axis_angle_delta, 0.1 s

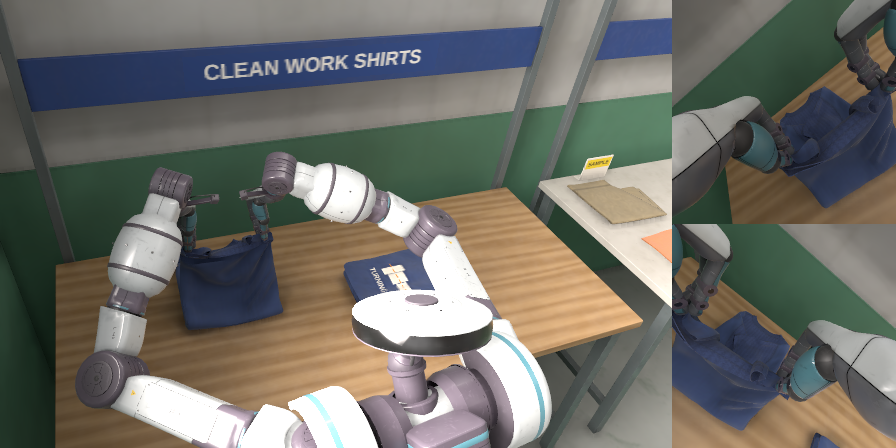R 808 75 242, -18 -1 -98, 98 3 -18, 0, tips 20 45 153, 26 65 155, 6 66 155. L 825 278 244, -17 4 -98, -96 21 17, 0, tips 21 -48 154, 32 -62 155, 7 -62 153. Base. Camera -361 484 1262, 69 -38 -62, -43 -90 8

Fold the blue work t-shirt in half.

right position: 0.9 -0.1 -0.3; rotation: -0.25 0.97 0.00 0.7; gripper: 0.0; thumb: 0.5 3.3 -1.4; index: 0.3 -2.1 -1.0; middle: 0.1 -1.1 -0.6
left position: 0.9 -0.1 -0.3; rotation: 0.51 0.86 0.00 0.5; thumb: 0.4 -3.2 -1.4; index: -0.3 2.0 -0.9; middle: 0.0 0.7 -0.4
base: 0.0 0.0 0.0
